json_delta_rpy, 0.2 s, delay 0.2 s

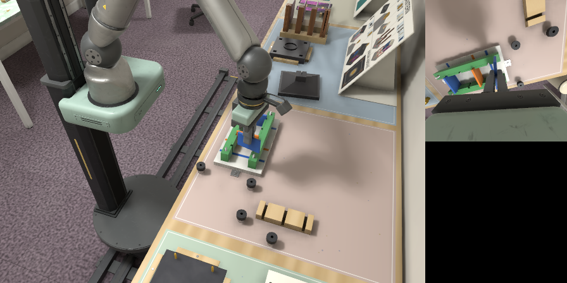R 525 -112 114, 0 0 -100, -24 -97 0, 5. Camera 661 -758 754, -25 66 -71, 94 33 -2

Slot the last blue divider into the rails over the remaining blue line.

{"arm": {"position": {"x": -5.2, "y": 5.4, "z": -7.5}, "rotation": {"roll": 0.4, "pitch": 0.1, "yaw": 3.1}, "grip": 0.00}}
